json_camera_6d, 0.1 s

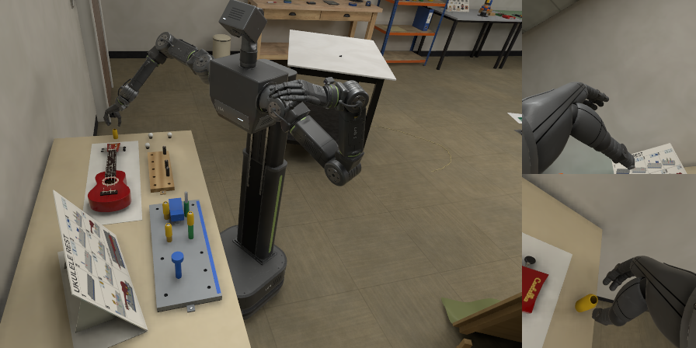R -739 -253 1853, -9 80 59, -99 -14 4, 38, tips 13 14 105, 20 64 106, 5 64 105, -8 34 55, -18 33 50. L 53 -198 989, -89 35 29, 42 37 83, 81, tips 13 10 103, 18 -89 104, 3 -90 105, -11 -90 102, -24 -88 86. Base. Camera 1844, 9 -81 -58
{"right": {"position": [-0.739, -0.253, 1.853], "rotation": [-0.119, 0.576, -0.809, -0.989, -0.142, 0.045], "gripper": 0.038, "thumb": [0.013, 0.014, 0.105], "index": [0.020, 0.064, 0.106], "middle": [0.005, 0.064, 0.105], "ring": [-0.008, 0.034, 0.055], "little": [-0.018, 0.033, 0.050]}, "left": {"position": [0.053, -0.198, 0.989], "rotation": [-0.181, -0.860, 0.478, 0.417, 0.373, 0.829], "gripper": 0.081, "thumb": [0.013, 0.010, 0.103], "index": [0.018, -0.089, 0.104], "middle": [0.003, -0.090, 0.105], "ring": [-0.011, -0.090, 0.102], "little": [-0.024, -0.088, 0.086]}, "base": [0.000, 0.000, 0.000]}

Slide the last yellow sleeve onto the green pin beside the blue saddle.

{"right": {"position": [-0.740, -0.246, 1.857], "rotation": [-0.121, 0.576, -0.809, -0.989, -0.143, 0.046], "gripper": 0.038, "thumb": [0.013, 0.014, 0.105], "index": [0.020, 0.065, 0.105], "middle": [0.005, 0.064, 0.105], "ring": [-0.008, 0.034, 0.055], "little": [-0.018, 0.033, 0.049]}, "left": {"position": [0.053, -0.198, 0.989], "rotation": [-0.181, -0.860, 0.476, 0.417, 0.371, 0.830], "gripper": 0.081, "thumb": [0.013, 0.010, 0.103], "index": [0.018, -0.089, 0.104], "middle": [0.003, -0.090, 0.105], "ring": [-0.011, -0.090, 0.102], "little": [-0.024, -0.088, 0.086]}, "base": [0.000, 0.000, 0.000]}
